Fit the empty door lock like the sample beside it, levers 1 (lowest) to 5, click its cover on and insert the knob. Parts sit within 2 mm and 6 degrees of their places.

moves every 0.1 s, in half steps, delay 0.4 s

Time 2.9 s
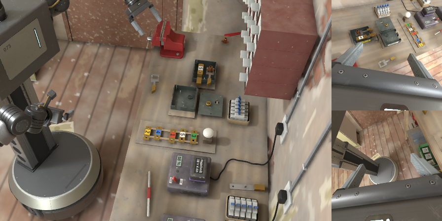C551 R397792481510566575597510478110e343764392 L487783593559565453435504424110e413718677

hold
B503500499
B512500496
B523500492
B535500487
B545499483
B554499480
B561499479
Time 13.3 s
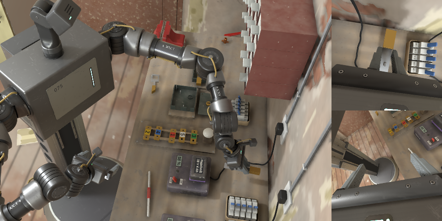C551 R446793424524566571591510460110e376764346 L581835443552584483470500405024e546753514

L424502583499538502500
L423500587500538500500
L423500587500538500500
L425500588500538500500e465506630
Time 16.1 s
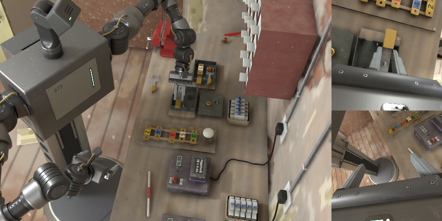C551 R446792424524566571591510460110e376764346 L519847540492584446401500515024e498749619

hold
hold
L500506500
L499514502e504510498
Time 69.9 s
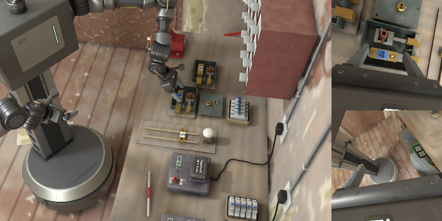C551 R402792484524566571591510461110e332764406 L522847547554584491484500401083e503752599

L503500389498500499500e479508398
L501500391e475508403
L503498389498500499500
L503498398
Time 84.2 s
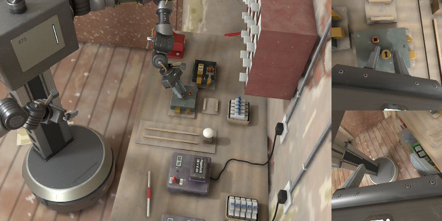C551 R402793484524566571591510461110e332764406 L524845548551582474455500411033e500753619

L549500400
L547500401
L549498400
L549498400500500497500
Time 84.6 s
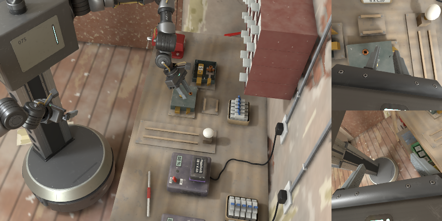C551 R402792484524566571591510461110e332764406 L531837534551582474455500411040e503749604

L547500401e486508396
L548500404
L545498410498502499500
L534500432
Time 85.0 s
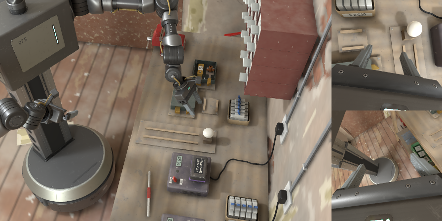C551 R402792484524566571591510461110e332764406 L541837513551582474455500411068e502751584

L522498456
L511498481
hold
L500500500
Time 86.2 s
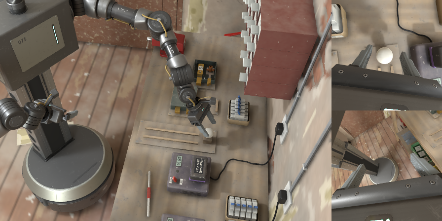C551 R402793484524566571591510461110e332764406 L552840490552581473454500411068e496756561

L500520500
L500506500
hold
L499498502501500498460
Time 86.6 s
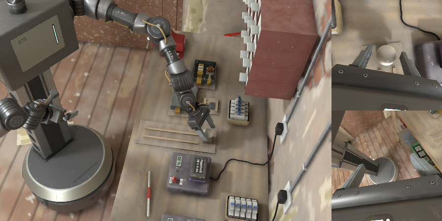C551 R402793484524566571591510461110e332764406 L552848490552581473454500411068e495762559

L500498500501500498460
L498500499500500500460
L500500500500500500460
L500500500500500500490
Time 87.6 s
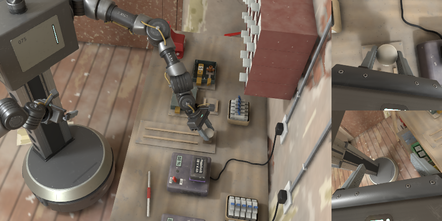C551 R402793484524566571591510461110e332764406 L552848490552581473454501411046e495762559

L485442558
L475476591e531464600
L471498614e525476616
L469502616e519484616
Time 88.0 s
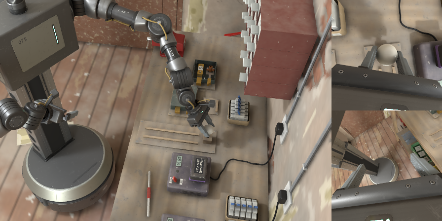C551 R402793483524566572591510461110e332764406 L551838492553581473454501411046e497755564

L468500615500498500500e509486613
L468498612
L466500613
L468502612
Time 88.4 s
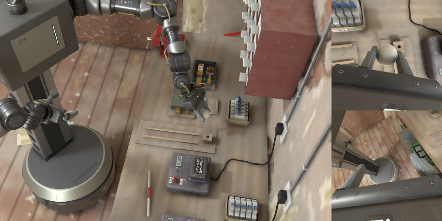C551 R402793484523566571591510461110e332764406 L546835512553581473454501411046e502749585

L469502610
L473500603
L479506577
L485510545
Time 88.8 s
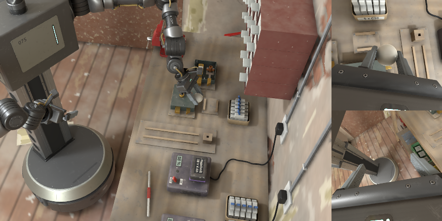C551 R402793483524566572591510461110e332764406 L540835535553581474455501411046e502748609

L492510519
hold
L500500500
hold
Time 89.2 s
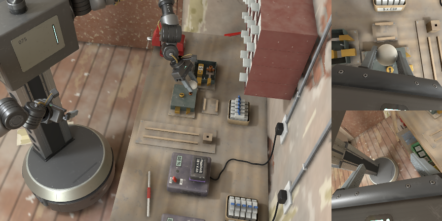C551 R402792484524566571591510461110e332764406 L535836551553581473455501411046e498749625

hold
hold
L500506500
L500514500
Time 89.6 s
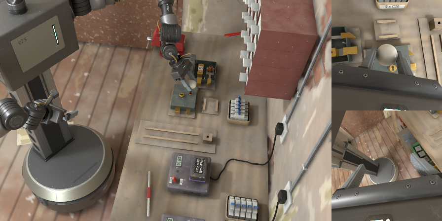C551 R402793484524566571591510461110e332764406 L535836552553581474455501411046e498750626

L500520500
L500522500
L500522500
L499522502e501506493
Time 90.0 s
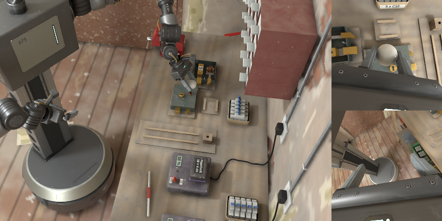C551 R402793484524566571591510461110e332764406 L535838552553581474455501411046e498750626

L500520500
L500518500
L499512502
hold
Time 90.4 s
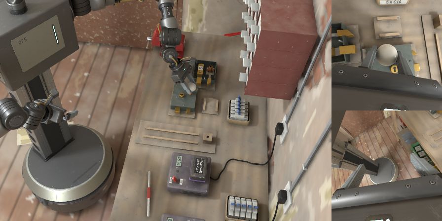C551 R402792484524566571591510461110e332764406 L535843552553581474455501411046e498752625

hold
hold
L500502500500500503517
hold
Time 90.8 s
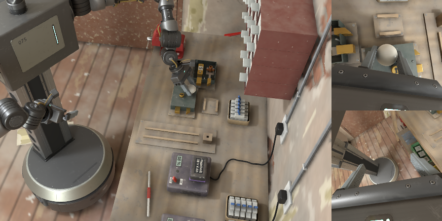C551 R402792484524566571591510461110e332764406 L535845552553581474455501411046e498753624

hold
hold
L500496500
L498482499
L498464499
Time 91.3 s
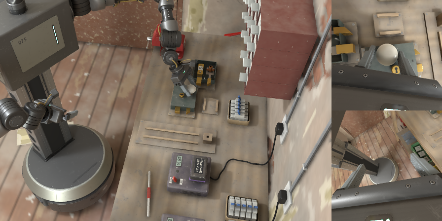C551 R402793484524566571591510461110e332764406 L535845552552581474455500411063e498753624

L499438502
L495418503
L474412512
L451424524e487462531
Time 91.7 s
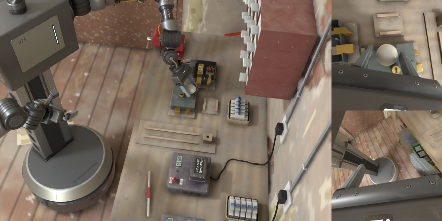C551 R402793484524566571591510461110e332764406 L535843552552581474455500411063e498752625

L429452537
L417478542
L426494537
L450500525
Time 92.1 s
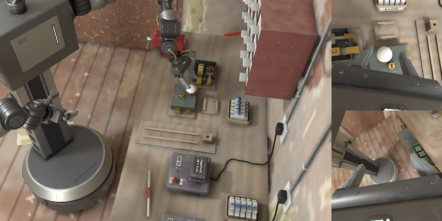C551 R402793483524566571591510461110e332764406 L532827554552581473455500411063e496745631

L476502513
hold
hold
hold
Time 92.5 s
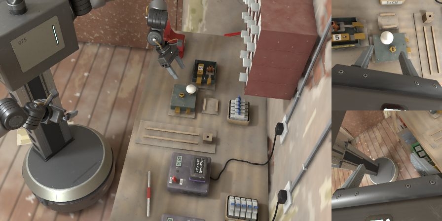C551 R402792484524566571591510461110e333764406 L517822561553581473455500411063e493744637

hold
hold
L498500499
hold
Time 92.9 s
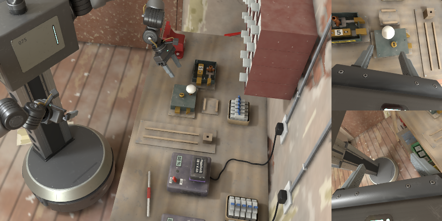C551 R402793484524566571591510461110e333764406 L515823562552581474455500411063e493744637

hold
hold
hold
hold
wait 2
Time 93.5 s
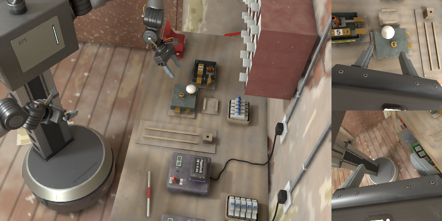C551 R402793484524566571591510461110e332764406 L515823562552581474455500411063e493744637

hold
hold
hold
hold
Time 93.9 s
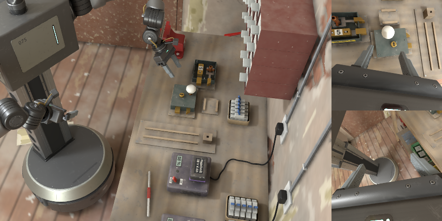C551 R402793484524566571591510461110e332764406 L515823562552581474455500411063e493744637

hold
hold
hold
hold
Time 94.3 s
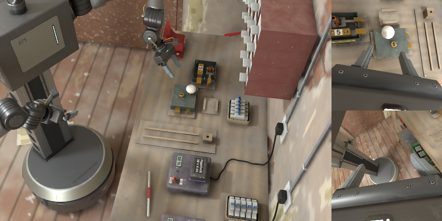C551 R402793484524566571591510461110e332764406 L515823562552581474455500411063e493744637

done
